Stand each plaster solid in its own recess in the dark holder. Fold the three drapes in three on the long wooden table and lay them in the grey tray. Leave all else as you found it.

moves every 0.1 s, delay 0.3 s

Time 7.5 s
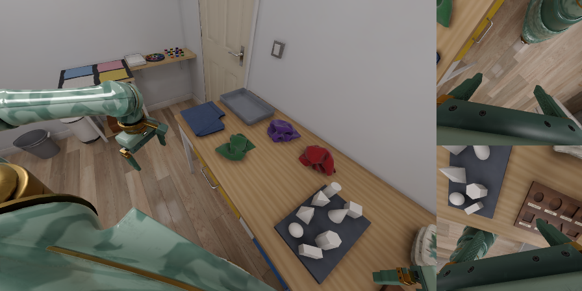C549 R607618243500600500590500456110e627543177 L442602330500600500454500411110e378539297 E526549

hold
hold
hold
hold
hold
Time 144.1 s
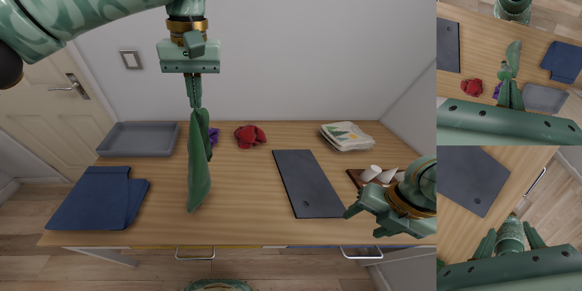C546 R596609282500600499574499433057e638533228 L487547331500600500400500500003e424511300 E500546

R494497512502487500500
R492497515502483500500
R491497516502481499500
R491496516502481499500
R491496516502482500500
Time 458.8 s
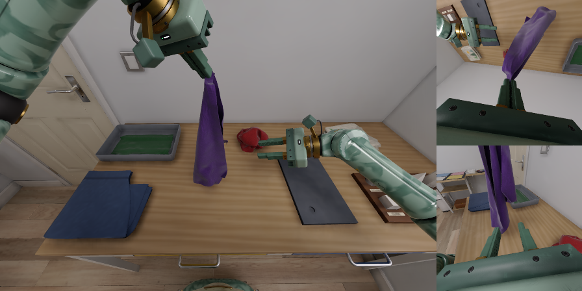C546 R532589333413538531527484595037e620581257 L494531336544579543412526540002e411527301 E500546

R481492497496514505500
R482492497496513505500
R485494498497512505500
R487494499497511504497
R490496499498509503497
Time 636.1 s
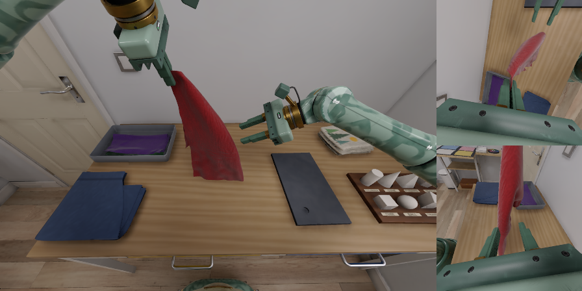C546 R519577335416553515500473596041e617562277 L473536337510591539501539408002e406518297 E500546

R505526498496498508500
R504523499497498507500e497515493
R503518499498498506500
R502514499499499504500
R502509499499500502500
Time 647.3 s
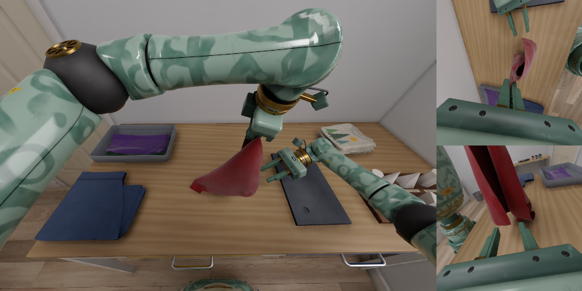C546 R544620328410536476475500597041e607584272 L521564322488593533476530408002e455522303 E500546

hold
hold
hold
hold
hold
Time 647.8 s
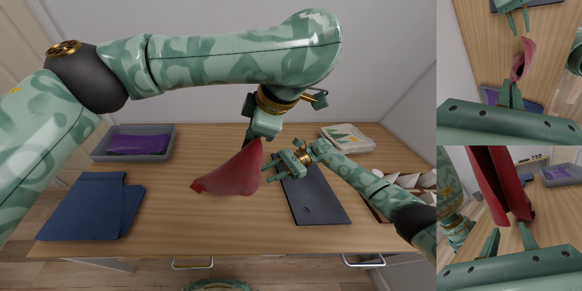C546 R544620328410536476475500597041e607584272 L521564322488593533476530408002e455522304 E500546

hold
hold
hold
hold
hold
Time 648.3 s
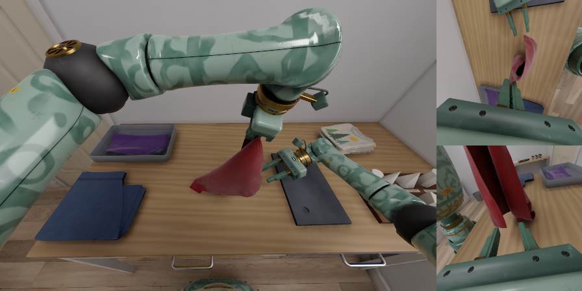C546 R544620328410536476475500597041e607584272 L521564322488593533476530408002e455522304 E500546

hold
hold
hold
hold
hold
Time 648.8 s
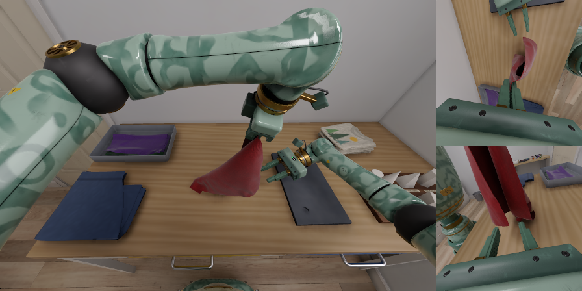C546 R544620328410536476475500597041e607584272 L521564322488593533476530408002e455522303 E500546

hold
hold
R501499499500499499500 L500499498499501501500
R501499498500497499500 L500499496499503501500
R502499497500495499500 L500499494500505501500
R503500496501494499500 L499500493500506501500
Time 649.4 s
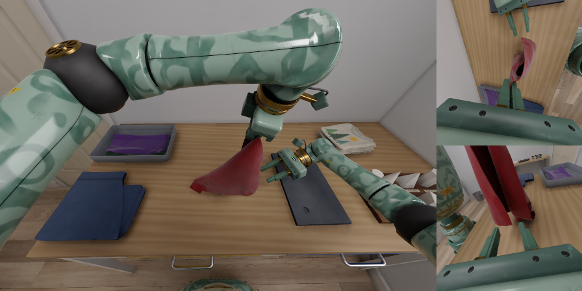C546 R544620328410536476474500597041e607584272 L521564322488594533476530408002e455522303 E500546

R503499496501494499500 L499500492499507501500
R503499496500494499503 L500499492499507501500
R503499496500494499500 L500499491499507501500
R503499496501494499500 L500500491499507501500
R502499496500494499500 L500500491500507501500
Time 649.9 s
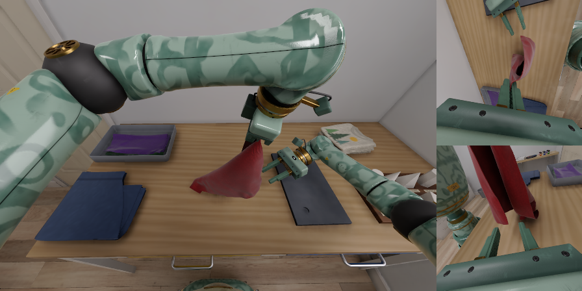C546 R545620327413538468466500594041e605582275 L520564319490594533467528410002e454522304 E500546

R503499496500493499500 L500499492500507501500
R503499496500493499500 L500499492499507501500
R503499496501494499500e494501504 L500500492499506502500
R502499496501494500500e492505502 L500500492499506502500
R503499495500494500500e491507502 L500499492500507501500
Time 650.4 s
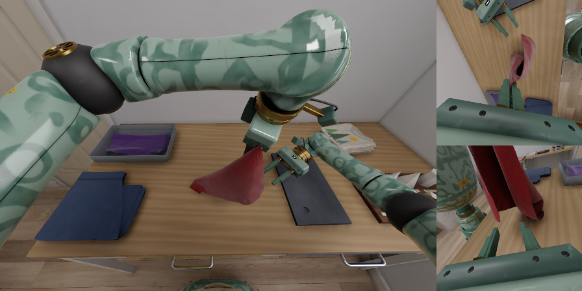C546 R547620325418539459455500589044e603580279 L521564315492594534455527415002e453523304 E500546

R503499496500494499500e490507502 L499499493500506501500
R502499497500495499500e489508501 L499499494500505501500
R501499498500496499500e487509500 L500499495499504501500
R501499498e488511498 L500500496499503500500
R501500499e492508498 L500500497
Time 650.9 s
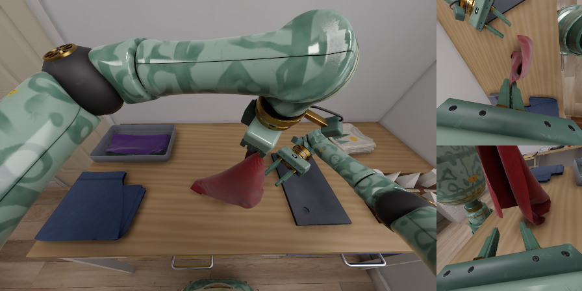C546 R548619323423541450446500584044e599584280 L520564311493594534445525420002e453523304 E500546

hold
hold
hold
hold
hold
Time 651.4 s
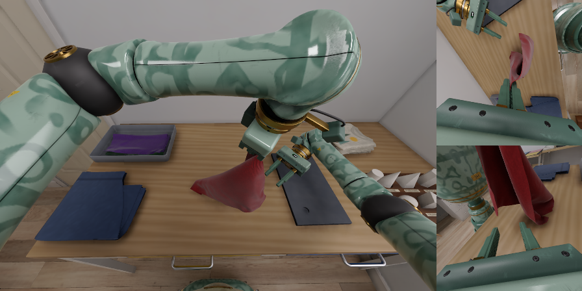C546 R549620322425541448444500583044e595587279 L520564310495594533442524422002e453523304 E500546

R499499499
hold
hold
R500499500
hold
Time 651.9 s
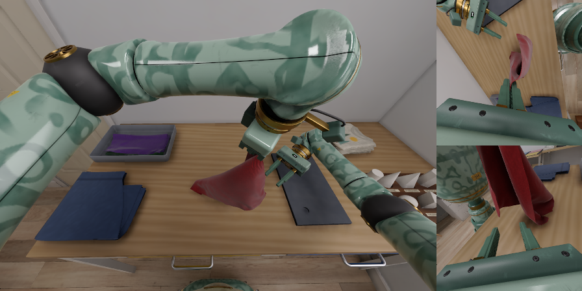C546 R549619322425541448444501583044e595587279 L520564310494594533442524422002e453523304 E500546

hold
hold
hold
hold
hold
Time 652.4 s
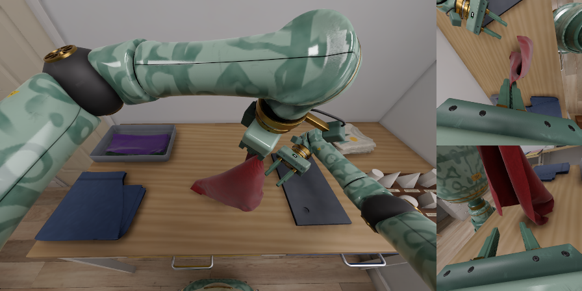C546 R549619322425541448444501583044e595587279 L521564310494594533442524422002e453523304 E500546

hold
hold
hold
R498498495
R497497491500500501500
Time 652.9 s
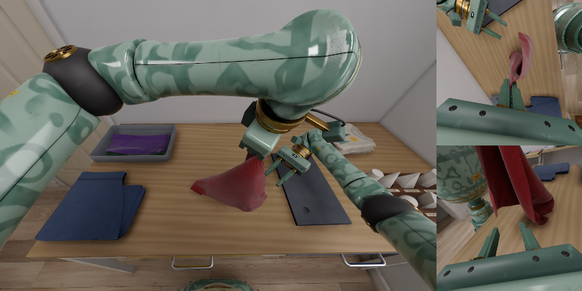C546 R549619322425541448444501583044e595587279 L520564310494594533442524422002e453523304 E500546

R495496486499500502500
R494495482499500502497
R493495480499501502500
R494495481499501503500
R495496486
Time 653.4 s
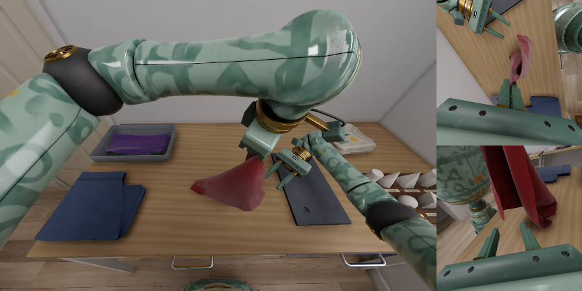C546 R547618317424539448444500583043e598590274 L520564310494594533442524422002e453523304 E500546

R497497491499500501500
hold
hold
hold
hold
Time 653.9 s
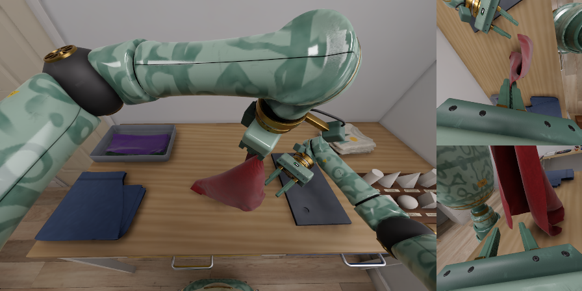C546 R545616311423537448444500583041e601592268 L520564310494594533442524422002e453523304 E500546

hold
hold
R500501499
hold
hold
R499499500
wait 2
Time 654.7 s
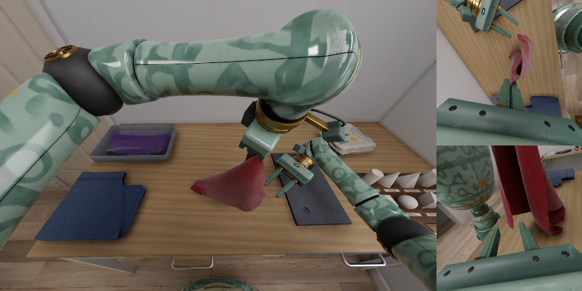C546 R545617311423537448444500583041e601592268 L520564310494594533442524422002e453523304 E500546

R498501498
R495502497
R491504496
R488505495
R487506494
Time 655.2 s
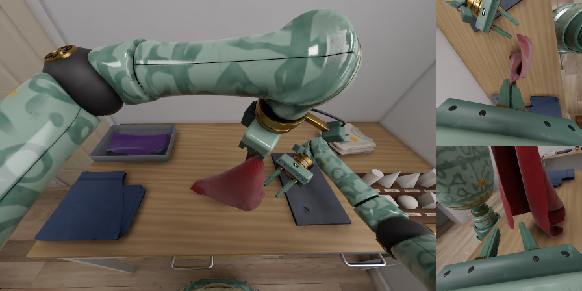C546 R544617311423537448444500583041e600593268 L520564310494594533442524422002e453523304 E500546

R487506494
R489505495
R491504496
R493503497
R494503497
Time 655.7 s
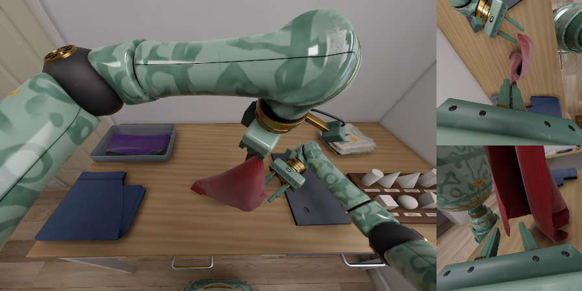C546 R537620308423537448444500583041e597597266 L520564310494594533442524422002e453523304 E500546

hold
hold
hold
R500499500500500500492
hold
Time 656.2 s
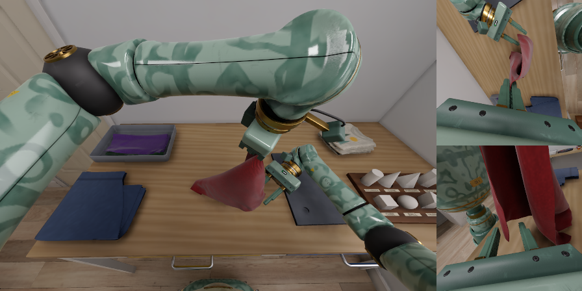C546 R535622307423537448444500583041e596598266 L521564310494594533442524422002e453523304 E500546

hold
hold
R500500499500500500488
hold
hold
hold
